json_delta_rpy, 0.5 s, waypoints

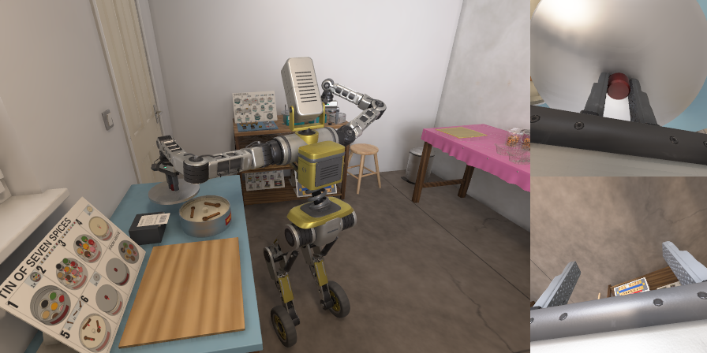R 330 -339 1078, 0 0 -100, 52 85 0, 110. L 263 566 931, 0 1 -100, 89 46 1, 27. Base. Camera -931 694 1508, 81 -40 -43, -46 -89 -4

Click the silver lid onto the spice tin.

{"right": {"position": {"x": -0.1, "y": -0.2, "z": -0.4}}, "left": {"position": {"x": -109.1, "y": -64.5, "z": -3.0}, "rotation": {"roll": -0.4, "pitch": 0.2, "yaw": 0.0}, "grip": 0.00}, "base": {"forward": -0.2, "left": 0.0, "turn_left": 0.0}}
